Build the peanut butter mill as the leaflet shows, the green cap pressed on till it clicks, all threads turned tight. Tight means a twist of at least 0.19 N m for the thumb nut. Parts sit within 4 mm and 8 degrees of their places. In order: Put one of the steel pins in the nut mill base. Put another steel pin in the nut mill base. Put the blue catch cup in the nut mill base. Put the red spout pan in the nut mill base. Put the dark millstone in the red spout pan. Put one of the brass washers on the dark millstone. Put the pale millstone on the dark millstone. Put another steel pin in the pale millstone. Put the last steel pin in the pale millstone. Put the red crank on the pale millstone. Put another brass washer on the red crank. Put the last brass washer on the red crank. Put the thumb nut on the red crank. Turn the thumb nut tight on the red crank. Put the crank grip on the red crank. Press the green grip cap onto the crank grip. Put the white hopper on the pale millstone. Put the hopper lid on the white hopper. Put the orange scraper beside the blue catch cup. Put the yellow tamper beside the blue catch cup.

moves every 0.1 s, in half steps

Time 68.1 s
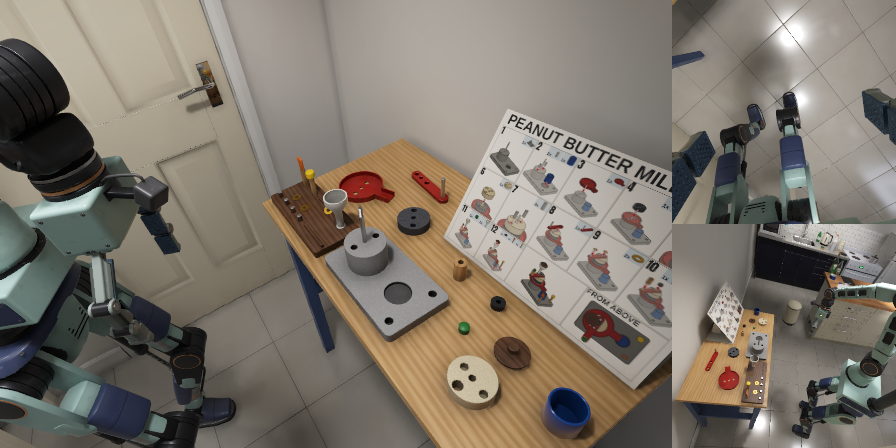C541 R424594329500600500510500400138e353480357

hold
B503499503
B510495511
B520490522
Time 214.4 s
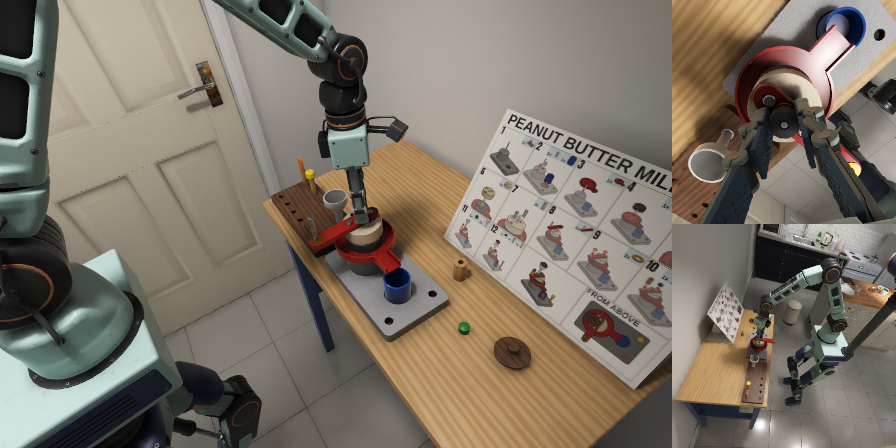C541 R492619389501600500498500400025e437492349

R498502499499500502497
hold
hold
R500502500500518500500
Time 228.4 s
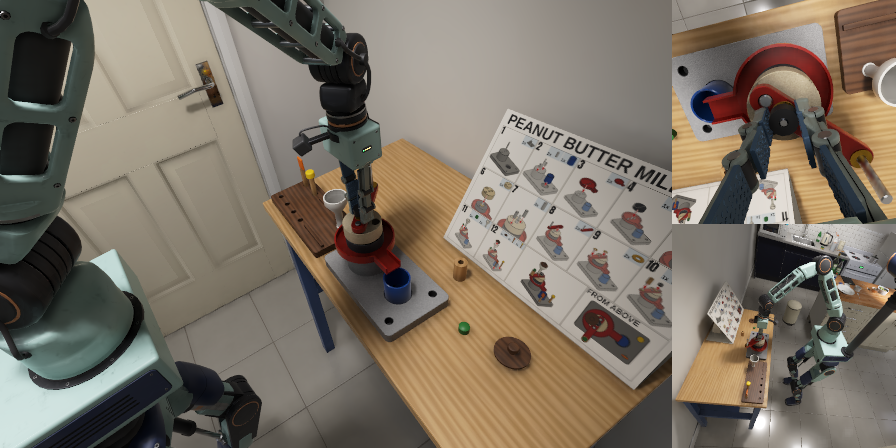C541 R492619389500600501455500589026e453498328

R500502500499616502500
R499502502500616500500
R499502502498616499500
R499502502500616500500
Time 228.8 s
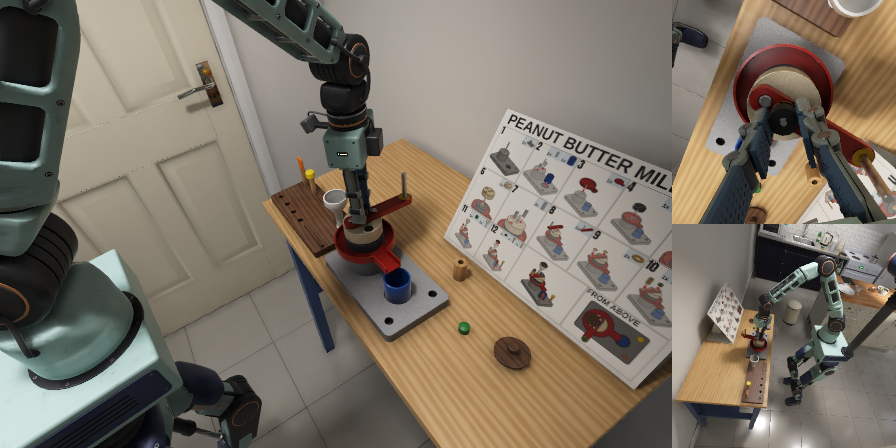C541 R492619389500600500540500592026e449495335

R499502502500616500500
R499502502500616500500
R498502504500616500500
R500502504500616500500
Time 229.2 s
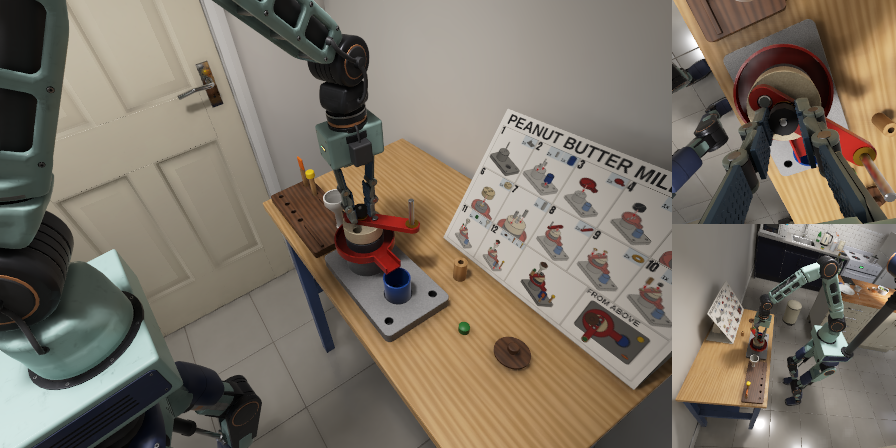C541 R492619389500600500596500529026e444493340

R500502504500616500500
R501502503500616500500
R503502504500616500500
R503502504500618500500
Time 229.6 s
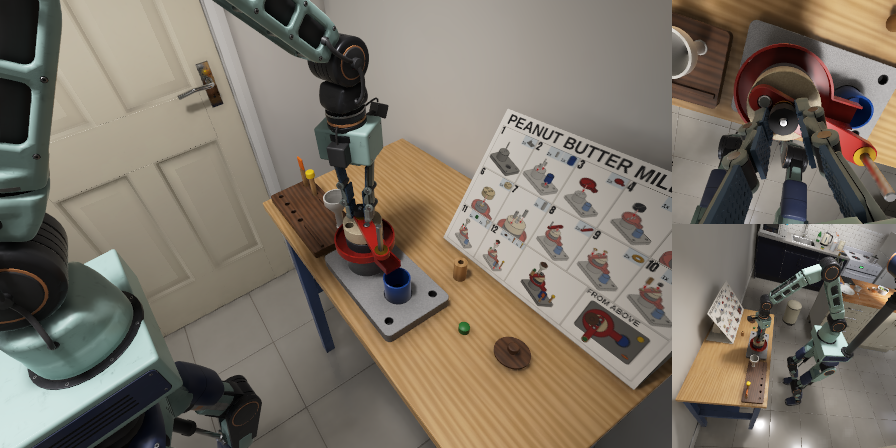C541 R491619389500600500584500445026e440492346

R503502504500616500500
R503502504501616498500
R504502502499616497500
R504502502500616500500
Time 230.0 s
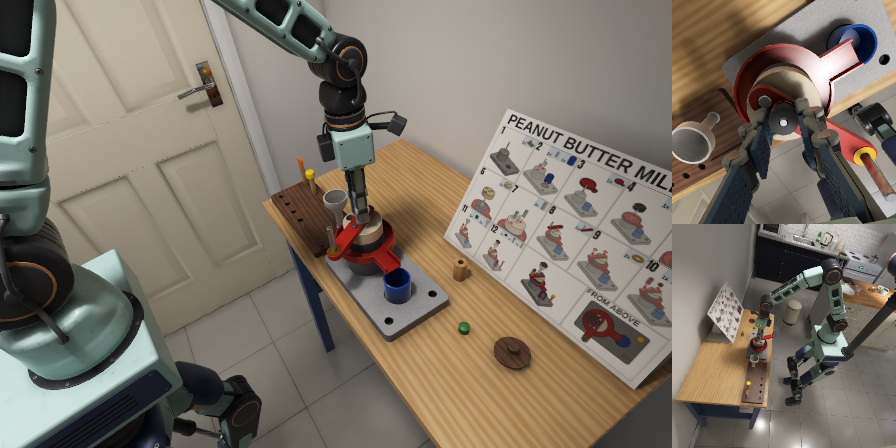C541 R491619389500600500512500401025e436492351

R504502502500616500500
R504502500498616499500
R504502500498616499500
R504502500498616499500
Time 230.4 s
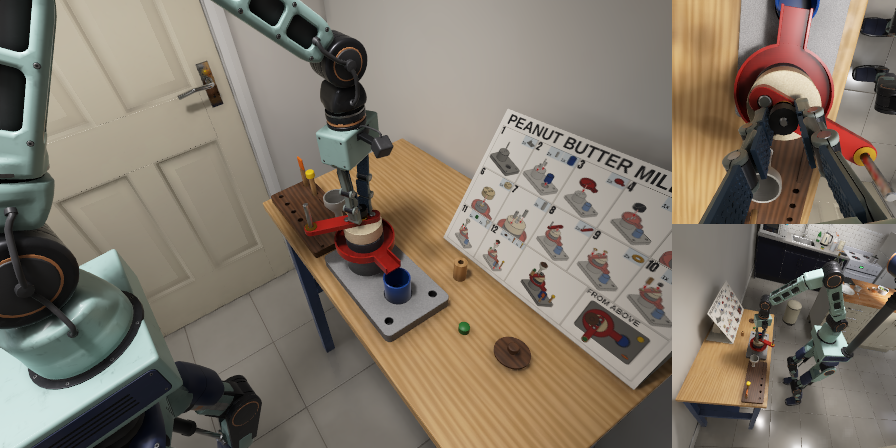C541 R491619389500600500432500426025e432493357

R504502500500618500500
R504502497500616500500
R504502497498616499500
R504502497498616499500e487508525
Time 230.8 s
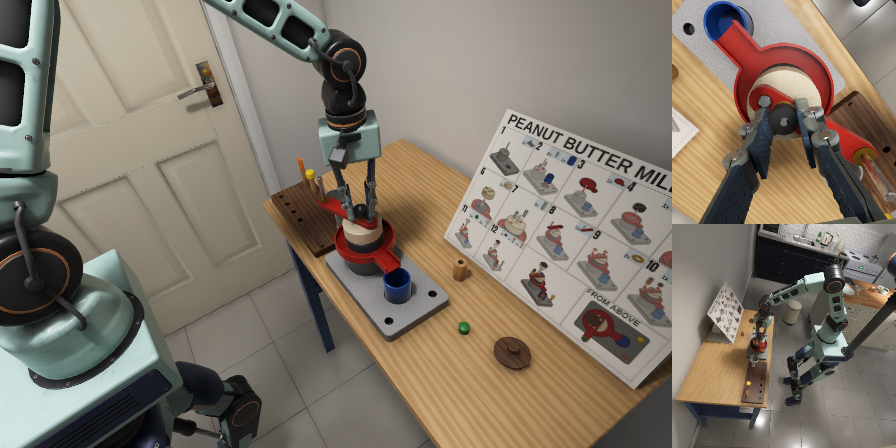C541 R491619389500600500400500504025e428494363

R503502499500618500500
R501502498500616500500
R501502498500616500500
R501502498500598500500
